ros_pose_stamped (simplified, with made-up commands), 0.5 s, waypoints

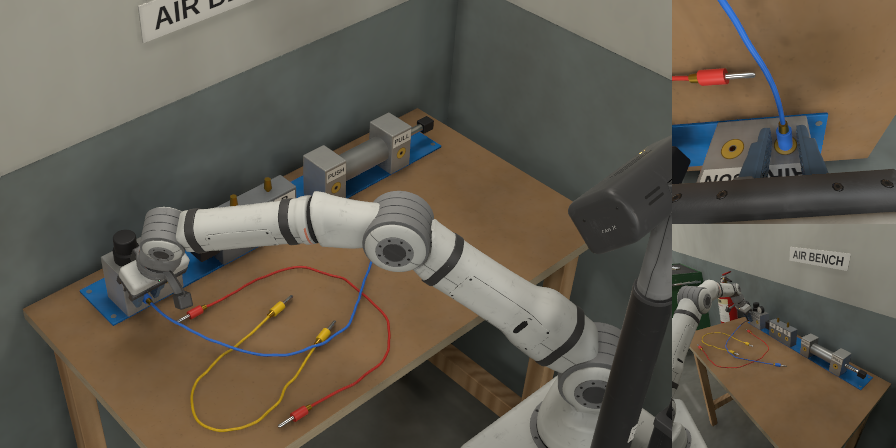R 686 449 57, 43 1 -90, -2 100 0, 26. Base. Camera -517 1037 1314, 58 -50 -64, -64 -77 1
pose: {position: {x: 0.6860, y: 0.4487, z: 0.0571}, orientation: {x: -0.011, y: 0.976, z: 0.004, w: 0.219}}
gripper: {position: 0.0261}
base: {forward: 0.0000, left: 0.0000, turn_left: 0.000}

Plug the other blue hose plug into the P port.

pose: {position: {x: 0.6474, y: 0.4146, z: 0.1077}, orientation: {x: 0.030, y: 0.975, z: -0.006, w: 0.219}}
